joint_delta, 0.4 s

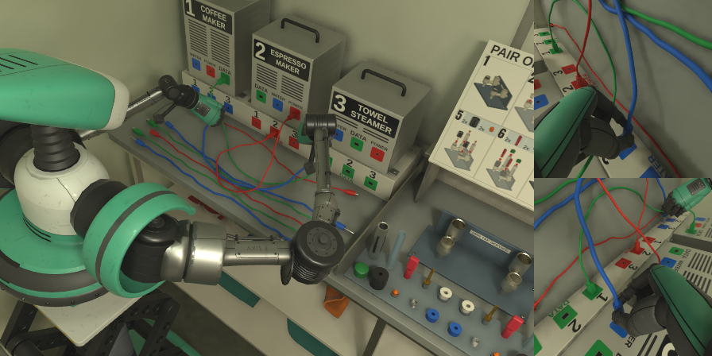R joints 75 49 -66 90 74 -56 -77, 645 -206 145, 73 -24 -64, -1 93 -36, 2, tips 15 36 124, 16 60 126, 7 45 63, -10 43 55, -22 42 50. L joints 38 28 -27 89 44 -62 -89, 642 194 40, 75 27 -60, -4 93 36, 3, tips 15 -34 125, 16 -59 126, 7 -45 63, -10 -43 56, -22 -42 50. Torso joints 291. Base. Camera -243 -651 983, 58 41 -71, 61 -79 4

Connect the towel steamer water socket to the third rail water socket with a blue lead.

R514471501449518477480499t501512496i502486496m500500500r500500501l500500500 L531496502447564492430497t501486496i503515495m500500500r500500500l501500500 B500500500
